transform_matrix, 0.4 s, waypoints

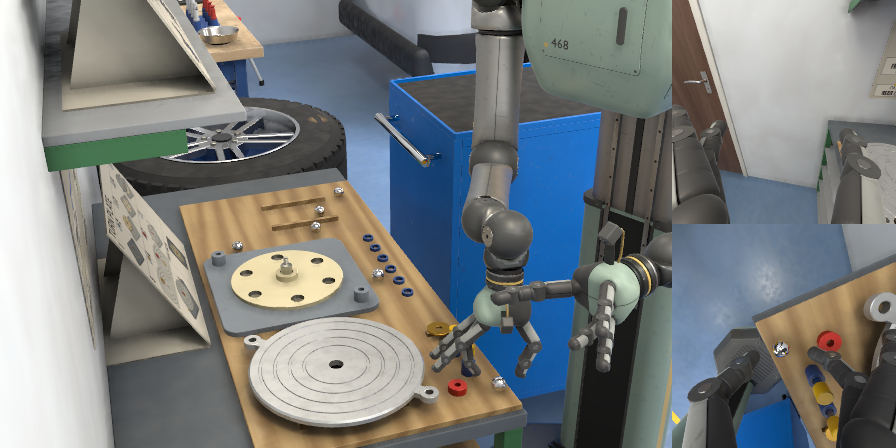R 427 84 58, 13 8 -99, 74 -67 4, 55, tips 0 -37 145, 23 102 129, 0 35 146, -23 103 129. L 578 263 307, 97 -21 -7, -22 -97 -10, 126, tips 0 76 145, 23 -102 129, 0 -74 147, -23 -102 129. Base. Camera 1357 813 916, -57 -69 -45, -76 65 -4
right matrix: 0.662 0.739 0.125 0.427 0.735 -0.673 0.084 0.084 0.146 0.037 -0.989 0.058; gripper: 0.055; thumb: 0.000 -0.037 0.145; index: 0.023 0.102 0.129; middle: 0.000 0.035 0.146; ring: -0.023 0.103 0.129
left matrix: 0.047 -0.221 0.974 0.578 -0.118 -0.970 -0.214 0.263 0.992 -0.105 -0.072 0.307; gripper: 0.126; thumb: 0.000 0.076 0.145; index: 0.023 -0.102 0.129; middle: 0.000 -0.074 0.147; ring: -0.023 -0.102 0.129
base: 0.000 0.000 0.000

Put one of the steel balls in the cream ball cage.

right matrix: 0.662 0.739 0.125 0.424 0.735 -0.673 0.083 0.084 0.146 0.037 -0.989 0.038; gripper: 0.037; thumb: 0.000 -0.027 0.145; middle: 0.000 0.025 0.146; ring: -0.023 0.102 0.129
left matrix: 0.047 -0.221 0.974 0.578 -0.120 -0.970 -0.214 0.263 0.992 -0.107 -0.072 0.307
